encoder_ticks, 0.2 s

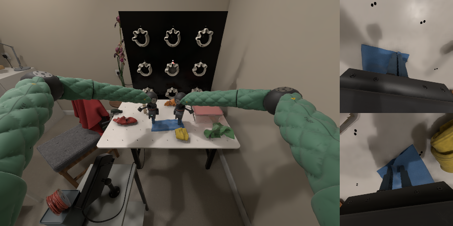R joints 88 24 -107 82 -90 72 162, 870 -45 14, 0 0 -100, -97 23 -1, 19. L joints 96 31 -119 87 -83 64 148, 865 155 19, 0 0 -100, 100 9 0, 2. Torso joints 644. Base. Head 2 36. Camera 154 4 638, 80 3 -60, 4 -100 0
3050,2322,830,2986,1020,2865,3894,19,3139,2402,698,3035,1100,2781,3733,2,644,0,0,2048,2071,2459

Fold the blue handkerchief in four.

3048,2325,832,2991,1022,2863,3895,12,3139,2402,698,3035,1100,2781,3732,3,644,0,0,2048,2070,2457
